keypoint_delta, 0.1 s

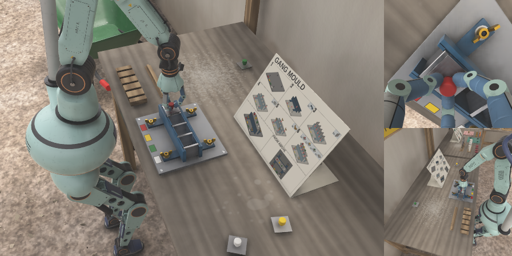R -79 985 1123, -1 100 0, 60 0 -80, 16, tips 0 -15 147, 14 8 146, -14 8 147. Base. Camera 1076, 0 70 71, 100 0 0

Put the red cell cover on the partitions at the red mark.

R500497500508500489492500511t500501500i499500500m501500500 B500500500
